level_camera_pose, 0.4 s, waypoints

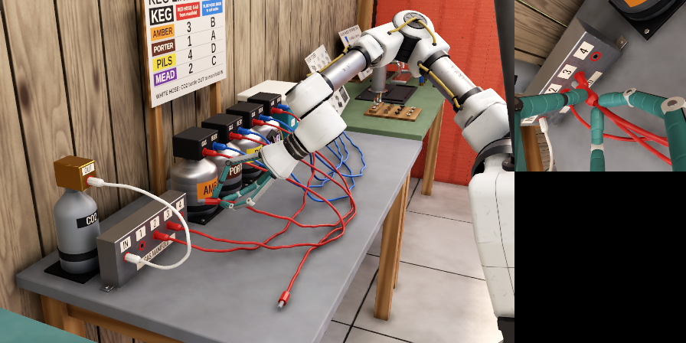R -74 520 1103, -74 66 12, 66 75 -11, 13, tips 0 -23 200, 8 0 195, -8 0 195. Base. Camera 643, 0 37 93, 100 0 0
R481630526426566512566575489013t500500500i500500500m500500500 B500500500

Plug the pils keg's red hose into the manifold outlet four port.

R474645529430564531559577474012t500501500i485496494m515497495
